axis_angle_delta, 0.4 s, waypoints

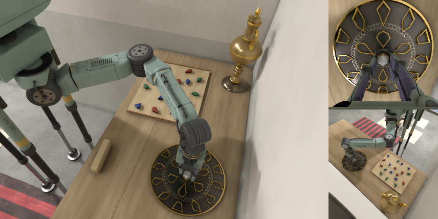R 791 13 38, 0 0 -100, 99 12 0, 34. Base. Camera 862 -341 794, -28 59 -76, 90 43 0

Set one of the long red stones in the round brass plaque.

position: -1.8 1.5 2.9; rotation: 0.02 -0.01 1.00 2.3
